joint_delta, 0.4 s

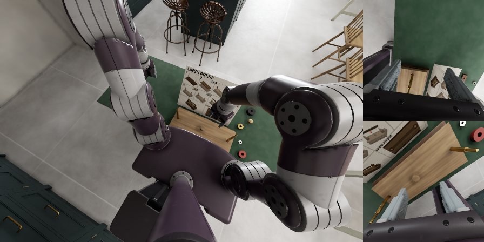R joints -34 -6 45 108 2 34 -122, 289 -31 255, -4 0 -100, -44 -90 2, 67. L joints 39 9 12 120 0 39 -128, 305 384 309, 0 0 -100, 100 1 0, 92. Torso joints 806. Base. Camera -9 27 856, 32 16 -93, 45 -89 0

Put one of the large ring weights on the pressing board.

R569523483501531517581500 L500497506497500500500500 B500500500
